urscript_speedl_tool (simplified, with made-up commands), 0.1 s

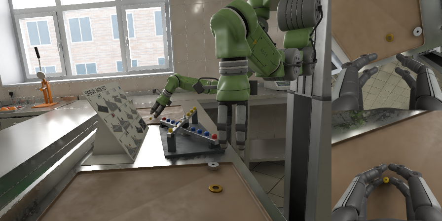R -94 297 1361, -56 80 22, 36 0 93, 1, tips 18 -5 147, 18 12 146, -18 13 147, -18 -17 147. L 146 179 485, 0 100 0, 39 0 92, 41, tips 19 28 146, 18 -29 146, -18 -29 146, -18 29 146. Base. Camera 327, -1 20 98, 100 7 0

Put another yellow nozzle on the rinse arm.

right: speedl(in_tool([0.000, 0.000, 0.000, 0.00, 0.00, 0.00]), a=5)
right: rq_move(255)
right: set_thumb([0.000, 0.000, 0.000])
right: set_index([0.000, -0.011, 0.000])
right: set_middle([0.000, 0.000, 0.000])
right: set_ring([0.000, 0.000, 0.000])
left: speedl(in_tool([0.000, 0.000, 0.000, 0.00, 0.00, 0.00]), a=5)
left: rq_move(171)
left: set_thumb([0.000, 0.000, 0.000])
left: set_index([0.000, 0.000, 0.000])
left: set_middle([0.000, 0.000, 0.000])
left: set_ring([0.000, 0.000, 0.000])
set_base([0.000, 0.000, 0.00])
